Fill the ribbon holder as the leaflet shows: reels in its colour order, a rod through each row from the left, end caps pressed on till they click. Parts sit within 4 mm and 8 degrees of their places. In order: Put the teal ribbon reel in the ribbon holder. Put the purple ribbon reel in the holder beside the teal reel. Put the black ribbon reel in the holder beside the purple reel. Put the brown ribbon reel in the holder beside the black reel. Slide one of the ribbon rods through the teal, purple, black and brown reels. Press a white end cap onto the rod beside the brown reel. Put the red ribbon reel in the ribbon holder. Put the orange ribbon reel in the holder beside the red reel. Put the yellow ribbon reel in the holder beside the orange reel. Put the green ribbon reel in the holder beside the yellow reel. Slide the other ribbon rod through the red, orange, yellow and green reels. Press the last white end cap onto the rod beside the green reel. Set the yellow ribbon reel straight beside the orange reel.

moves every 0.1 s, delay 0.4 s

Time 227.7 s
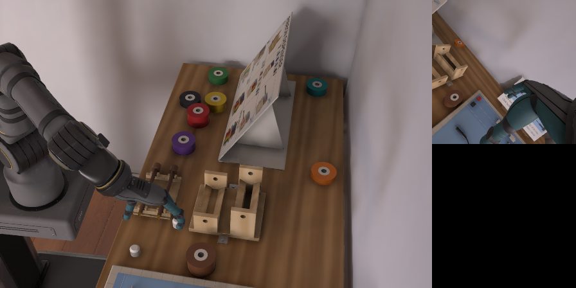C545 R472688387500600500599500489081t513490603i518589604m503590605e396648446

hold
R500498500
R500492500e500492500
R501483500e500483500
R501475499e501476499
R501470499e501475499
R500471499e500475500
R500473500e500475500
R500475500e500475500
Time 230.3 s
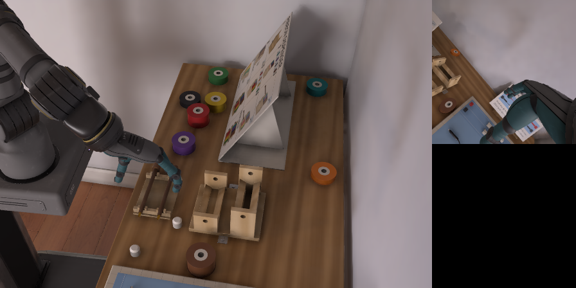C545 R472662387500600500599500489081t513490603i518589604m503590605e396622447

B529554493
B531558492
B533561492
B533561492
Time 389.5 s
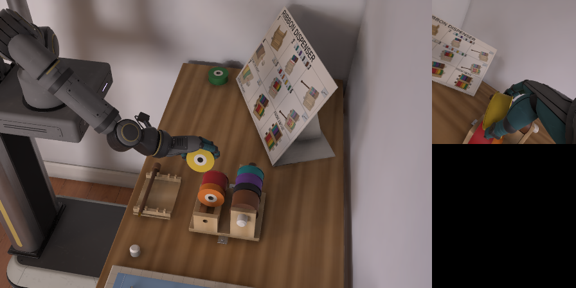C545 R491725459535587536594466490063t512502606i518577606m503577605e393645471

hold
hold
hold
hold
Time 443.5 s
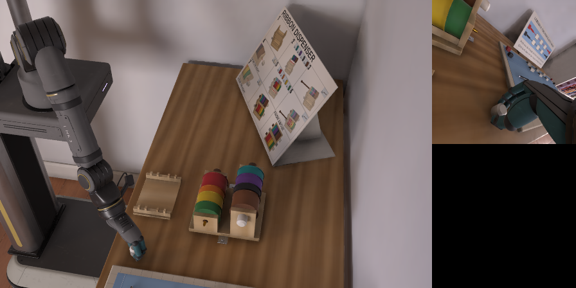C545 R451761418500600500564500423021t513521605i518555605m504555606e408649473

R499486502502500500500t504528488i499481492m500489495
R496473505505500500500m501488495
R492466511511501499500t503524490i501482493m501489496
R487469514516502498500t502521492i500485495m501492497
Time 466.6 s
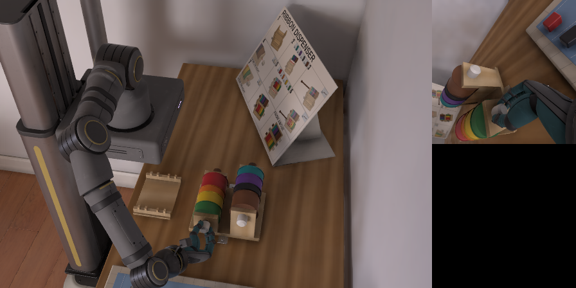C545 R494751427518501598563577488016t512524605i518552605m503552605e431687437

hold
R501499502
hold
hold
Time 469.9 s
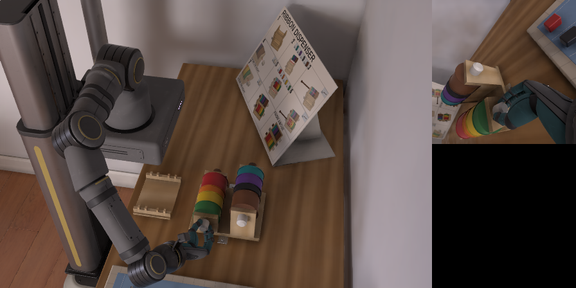C545 R492750428518504598563577486015t512527604i518555606m503555606e428684437

R498496502503499511500i500477491
R500495502505499521500
R500495502506500529500t503523490i501479492m502487495
R500495502506500531500
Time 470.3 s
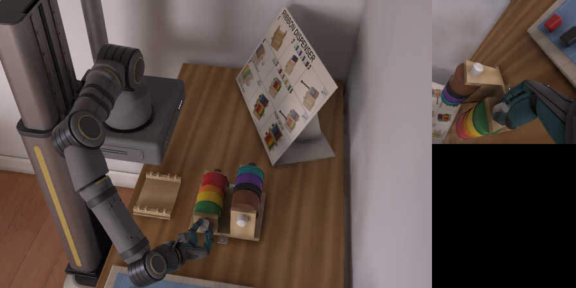C545 R493750428518504598563577485015t512528604i517556606m502555606e428684437

R501495502506500532500
R503495502505499528500
R501495503502499509500
R499496503499499488500t505521491m501484494e487501500
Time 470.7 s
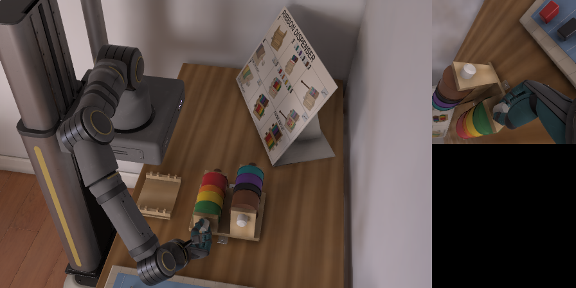C545 R493750428518503598540591490015t512528604i516556606m502556606e433680437

R498496503496500473500e469505500
R497496504495500469500
R497497504495500468500
R498497504496499472500t505521490i498477491m500483493
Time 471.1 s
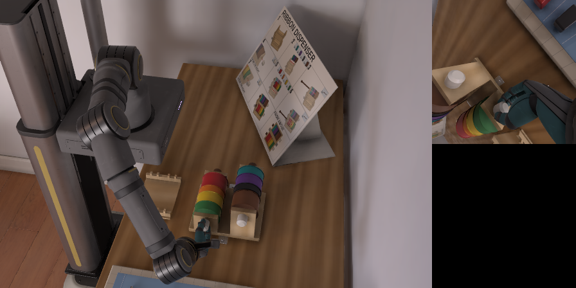C545 R493750428516504599517598493015t511529603i519556606m503557607e442677437

R499497504499500490500
R501496504503500511500
R502496503506500526500
R503495503507499531500t505523489i498475490
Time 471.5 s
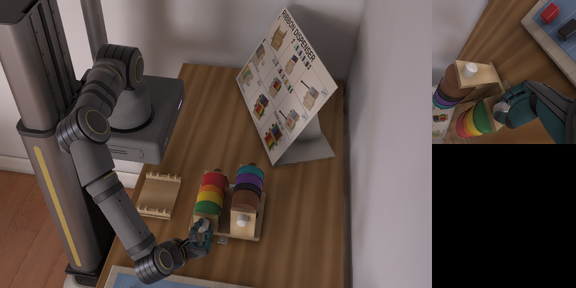C545 R492750428518504598552585487015t513529603i519556606m504557607e432680437

R503495503507499531500t505524489
R503495504506499529500i497474489m502483493
R503496503504500520500
R502496503502500510500t505520491i495477490
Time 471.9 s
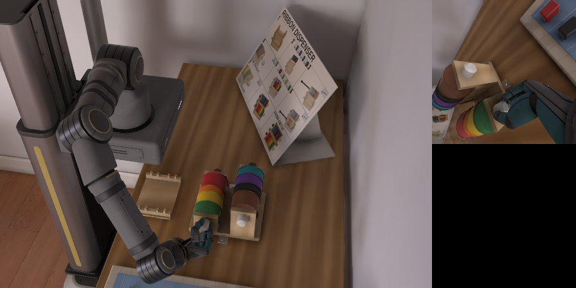C545 R493750428518504598540591489014t514529603i519556606m502556606e433679437

Rt505519492i495478491m502484494
Rt505517493i497479492
Rt500518492i499480493m503486495
Rt499516493i496481493m503487495
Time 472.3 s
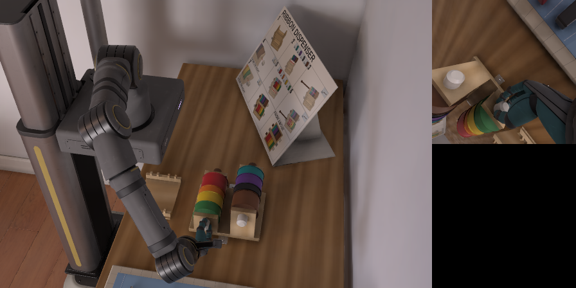C545 R493750428516504599509599495013t514531603i522554606m502557606e443677437

Rt499514494i497481494m503487496
hold
Rm502486495
R501499501t500508497i498489497m501492497
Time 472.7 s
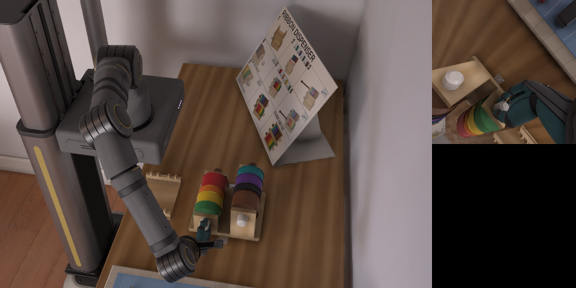C545 R493750429516504599508600495013t515531603i519557606m501557606e444676437

R501503500t500501500i500499500m500499500
R501505499t500499500i500501500m500501500
R501506499t500499500i500502500m500502500
R501505499i500502500m500502500
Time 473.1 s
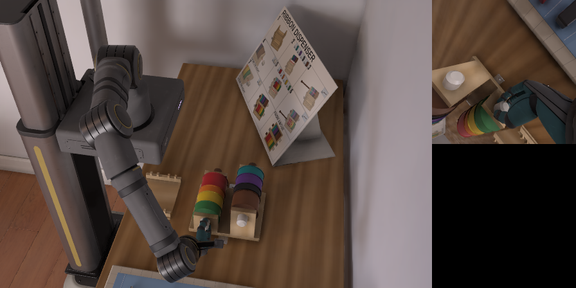C545 R493749429516504599508600495014t514531603i520557606m502558607e444676437

Rt500500499i500503500m500503500
Rt500493499i499506499m501506499
Rt499490500i498506499
Rt499489500i498503499m501502499
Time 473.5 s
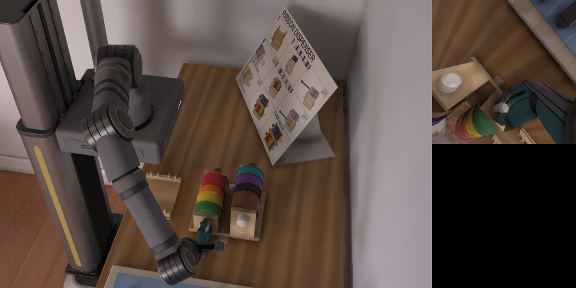C545 R494751428516503599508600496020t514526604i520558606m501559607e445678437

Rt499494501
Rt500498501m501499500
R499499494
R497497482500499499500t500501500
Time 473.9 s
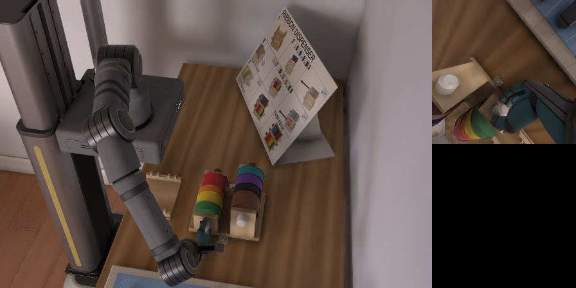C545 R494752428516503599508600496034t513518604i519564606m502565606e445679436

R496491474497497497500
R497480475493494493500
R498470480489491489500
R499465483488489486500e494481500
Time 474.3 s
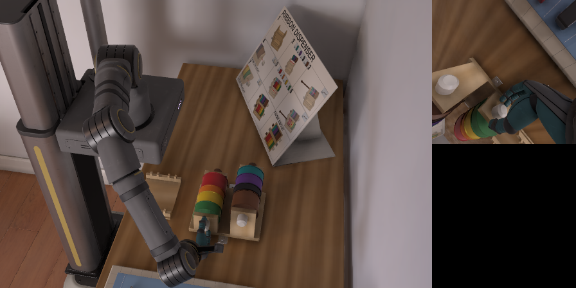C545 R493752427516503599508600496037t513514605i518564605m503564606e445680436

R499464484488488486500e492481502
R499464484488488486500
R499465486487488486500
R499468489487489486500
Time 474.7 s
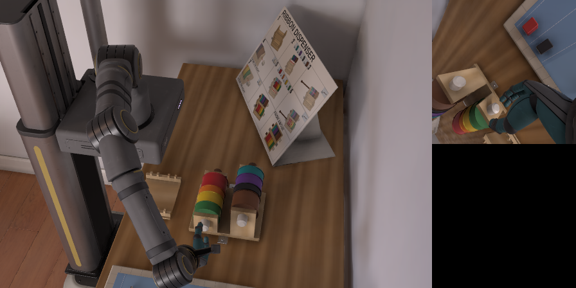C545 R492744418509511599519597487036t513515605i518564605m503564606e447680437

R499472494488489486500
R500476500488489486500
R500480506488489486500
R500485512488489486500
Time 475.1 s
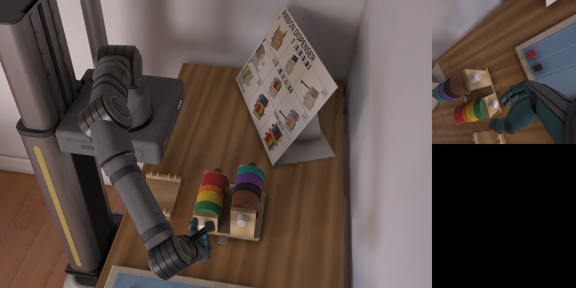C545 R491732412497527596539589477036t513515605i518564605m503564606e444673437

R501489517488488486500
R501494523487488486500
R502498529487489486500
R501502535488489486500e473477518
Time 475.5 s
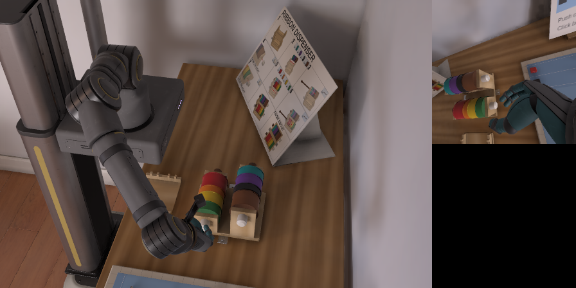C545 R491724412490543590558576470036t513515604i518564605m503564606e439663440

R502506539488489486500e473481518
R502509542488489486500
R502511544488489486500
R502511546488489486500
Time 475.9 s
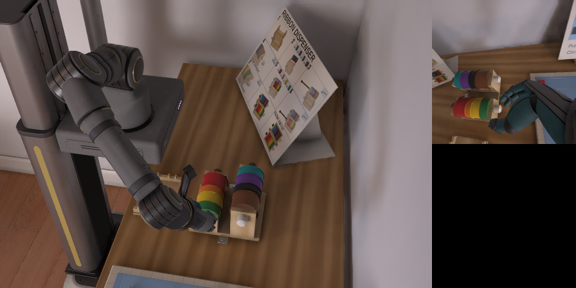C545 R491723421486559579575559469036t513515604i518564605m503564606e431653445

R502512546488488486500
R502512546488488486500
R502515540489490488500
R502521528493494492500
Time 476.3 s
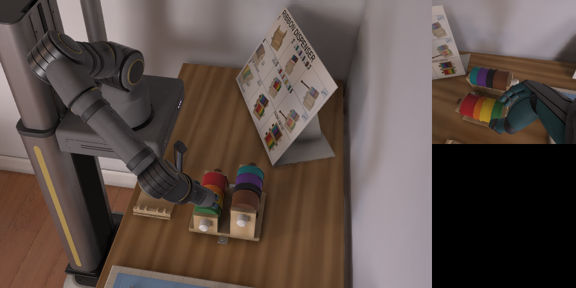C545 R491727436488573567588539473036t513515604i518564605m503564606e421646453

R501521515497497496500
R501514506
hold
R501501501500500500500
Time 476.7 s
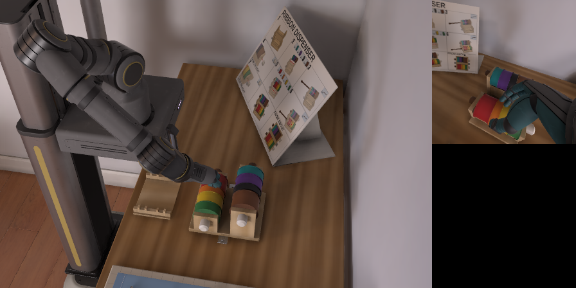C545 R492732451492584553596520482036t513515604i518564605m503564606e414643459

R501500500
hold
hold
R501502500
